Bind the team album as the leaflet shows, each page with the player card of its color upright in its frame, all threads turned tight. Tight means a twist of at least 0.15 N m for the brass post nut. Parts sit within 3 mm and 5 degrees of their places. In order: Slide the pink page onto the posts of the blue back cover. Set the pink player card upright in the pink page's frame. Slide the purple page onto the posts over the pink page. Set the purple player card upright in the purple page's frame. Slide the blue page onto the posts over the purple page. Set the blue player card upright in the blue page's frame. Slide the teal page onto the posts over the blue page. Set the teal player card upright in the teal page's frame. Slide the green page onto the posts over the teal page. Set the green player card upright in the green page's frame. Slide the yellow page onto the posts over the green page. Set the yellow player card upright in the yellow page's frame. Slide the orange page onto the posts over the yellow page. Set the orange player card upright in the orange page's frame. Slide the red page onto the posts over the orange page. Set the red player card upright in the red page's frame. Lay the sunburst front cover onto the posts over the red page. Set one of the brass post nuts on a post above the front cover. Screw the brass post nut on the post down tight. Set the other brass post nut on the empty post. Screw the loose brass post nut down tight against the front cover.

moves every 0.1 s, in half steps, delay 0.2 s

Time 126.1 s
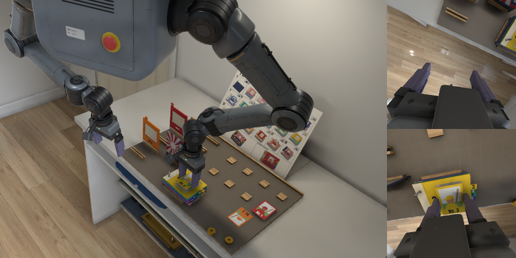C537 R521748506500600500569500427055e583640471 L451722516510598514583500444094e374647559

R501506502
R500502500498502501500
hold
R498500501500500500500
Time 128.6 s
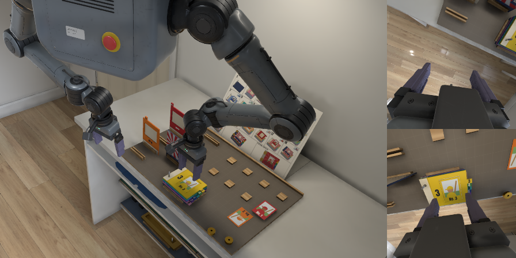C537 R521737506499600499568500427063e579642457 L451722516510598514583500444094e374647559

Re463514450
Re459512452
Re458512452
Re454512454
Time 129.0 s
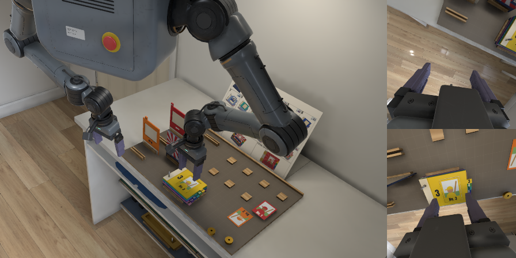C537 R521737505499600499568500427063e571645446 L451722516510598514583500444094e374647559

Re453510456
Re452508459
Re450506461
Re449504464
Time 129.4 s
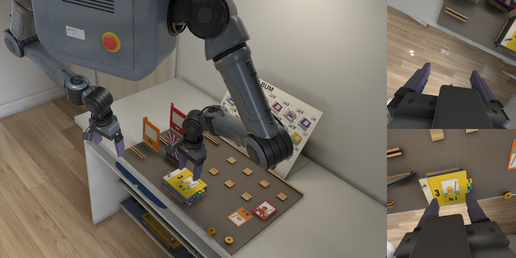C537 R521737505499600499568500427063e560648437 L451722516510598514583500444094e374647559

Re450504466
Re452502470
Re453500473
Re454500477
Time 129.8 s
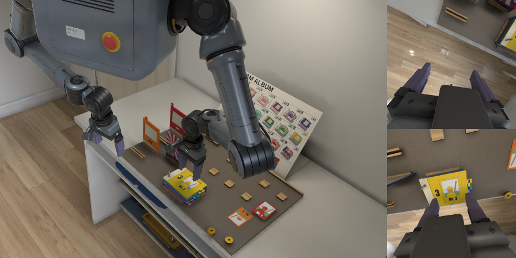C537 R521737505499600499568500427063e548649429 L451722516510598514583500444094e374647559

Re455500479
Re458498482
R500500500e460498486
Re461498488
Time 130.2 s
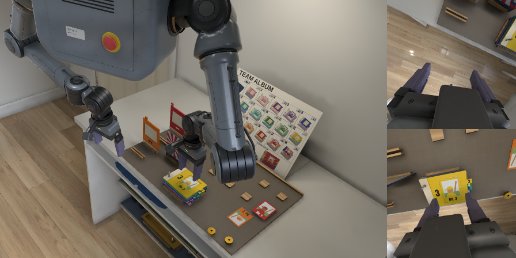C537 R521737505499600499568500427063e537649424 L451722516510598514583500444094e374647559

R501472502500500500467
R501424502
R498402505502494499500
R490408513500486500500
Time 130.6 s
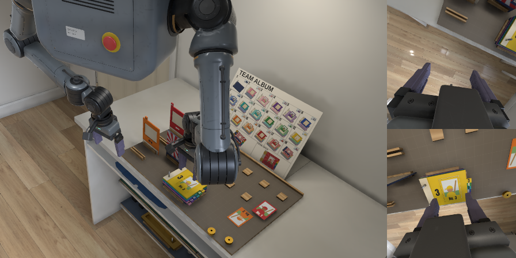C537 R521732506499600499568500427063e526647420 L451722516510598514583500444094e374647559

R481432529499472498500
R470462548499458498500
R464486561500446500500
R454502570501436502500
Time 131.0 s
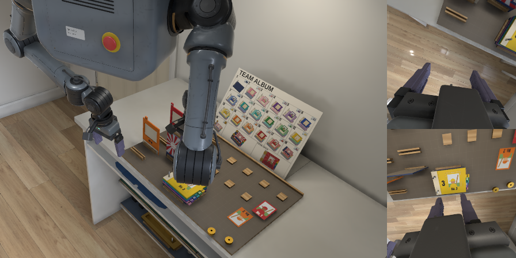C537 R518714510500600500579500439030e520649423 L451722516510598514583500444094e374647559

R449508572500432500500
R451510573500432500500
R452510575500432500500
R449510574500432500500
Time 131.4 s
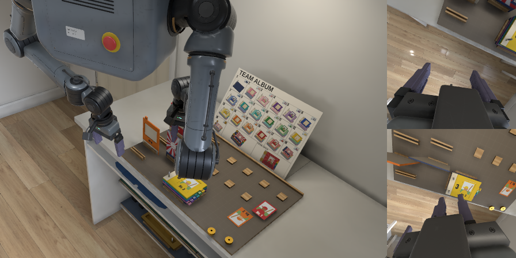C537 R508715525500600500599500483030e519659440 L451722516510598514583500444094e374647559

R451510573501432502500
R451512573501432502500
R454512568503438501500
R461512560503448503500
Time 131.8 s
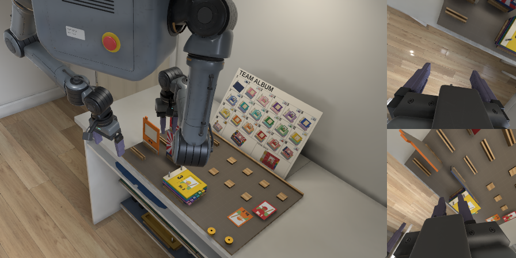C537 R497717542500600500594500535030e516664460 L451722516510598514583500444094e374647559

R467520547509460507500
R472530537516476513500
R480538525523488519500
R482542520525496525500
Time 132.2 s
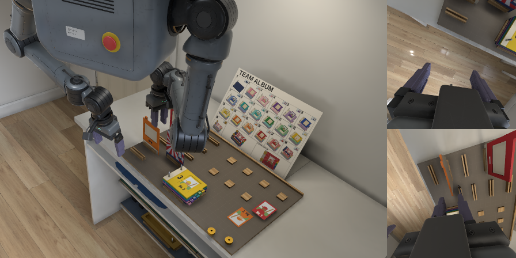C537 R488721554496600504575500567030e519666471 L451722516510598515583500444094e374647559

R488538513521500522500
R492526507515502516500
R495514504510502509500
hold
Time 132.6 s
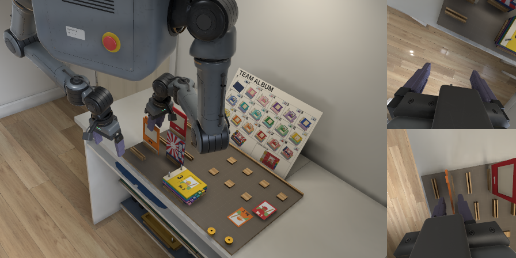C537 R485729558481596519572500570030e534665470 L451722516510598514583500444094e374647559

hold
hold
hold
R500500500500500500470
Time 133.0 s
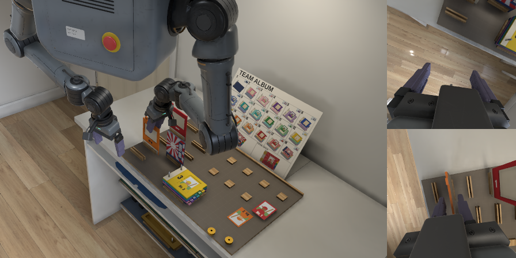C537 R484731559479595522572500569030e536665470 L451722516510598514583500444094e374647559

R500500500
hold
hold
hold
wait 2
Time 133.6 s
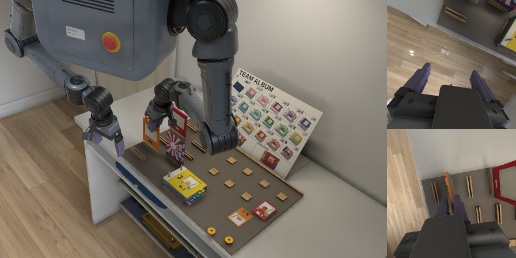C537 R484731559479595522572500569004e536665470 L451722516510598514583500444094e374647559

hold
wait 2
Re504498505
Re525496520
Re544492534
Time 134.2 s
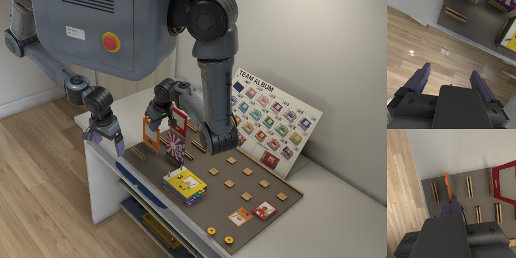C537 R484731559479595523572500569003e537664470 L451722516510598514583500444094e374647559

Re548488541
Re550484545
Re548482546
Re544480547
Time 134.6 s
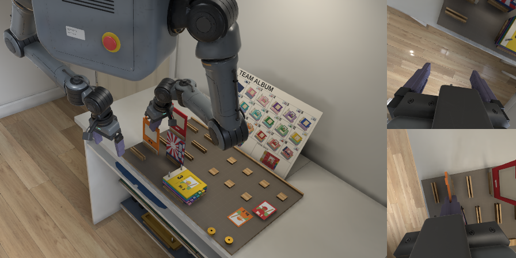C537 R484731559479595523572500569003e548662479 L451722516510598514583500444094e374647559

Re543476550
R500494500e537476544
R500478500e518488525
R500456500e503498507
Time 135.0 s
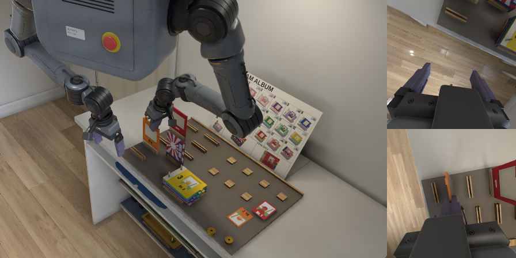C537 R485730559479595523572500569003e557657489 L451722516510598514583500444094e374647559

R498426501499500503500e491504504
R501414497500502504500e486504503
R513432489499508509500
R525460475498518518500
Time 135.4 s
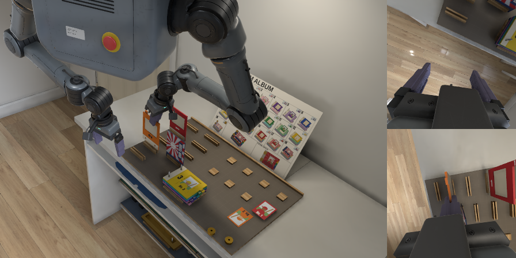C537 R484718559477595523573501569003e556657490 L451722516510598514583500444094e374647559

R538484455500528532500
R547496440501536545500
R558502430502544553500
R561502426504548559500
